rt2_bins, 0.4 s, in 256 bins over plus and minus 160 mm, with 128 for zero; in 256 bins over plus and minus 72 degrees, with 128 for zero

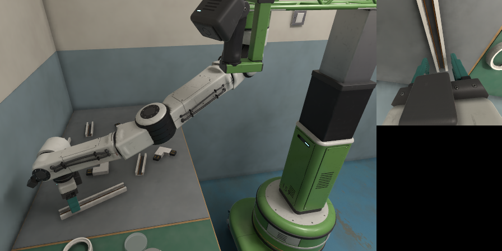R 948 110 41, 0 -1 -100, -41 91 -1, 56. Base. Camera 660 759 718, -16 -84 -52, -98 19 0

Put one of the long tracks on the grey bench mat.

0 128 128 110 128 128 128 190 128 128 128
